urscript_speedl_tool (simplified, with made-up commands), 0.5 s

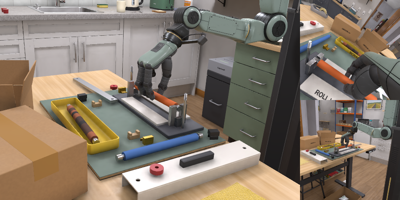R 35 344 960, 2 100 -3, -85 0 -52, 16, tips 19 39 148, 31 74 150, 8 74 149, -14 51 68. Base. Camera 421, 2 36 93, 100 -5 0

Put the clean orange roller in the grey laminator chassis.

speedl(in_tool([-0.003, -0.002, 0.024, 0.00, 0.00, 0.00]), a=5)
rq_move(253)
set_thumb([0.000, 0.000, 0.000])
set_index([0.000, 0.000, 0.000])
set_middle([0.000, 0.000, 0.000])
set_ring([0.000, 0.000, 0.000])
set_base([0.000, 0.000, 0.000])
